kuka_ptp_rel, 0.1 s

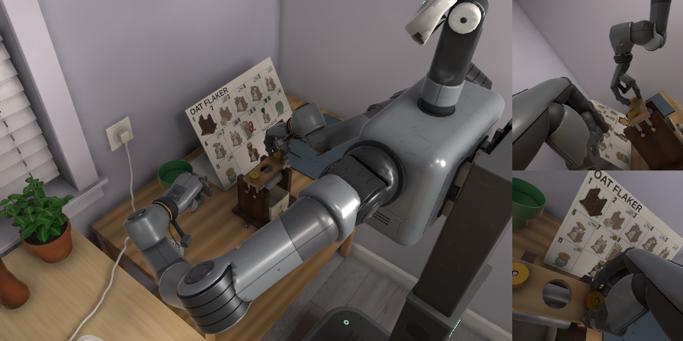R joints 32 36 -65 124 7 -100 88, 463 -42 190, -1 -1 -100, 98 -22 -1, 31, tips 17 23 124, 26 71 125, 6 70 124, -13 40 65. L joints 11 84 -47 98 -3 57 55, 460 241 245, 16 -65 -74, -18 72 -67, 0, tips 23 -44 80, 24 -48 124, 6 -44 75, -13 -40 67. Torso joints 756. Base. Camera -179 725 1090, 50 -52 -69, -72 -69 0

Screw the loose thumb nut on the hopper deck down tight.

R: PTP_REL {A1 -0.13, A2 3.69, A3 -0.04, A4 1.91, A5 1.61, A6 6.36, A7 -5.65}
R: GRIP(31.1)
L: PTP_REL {A1 0.00, A2 0.03, A3 0.02, A4 0.14, A5 -0.03, A6 -0.14, A7 0.03}
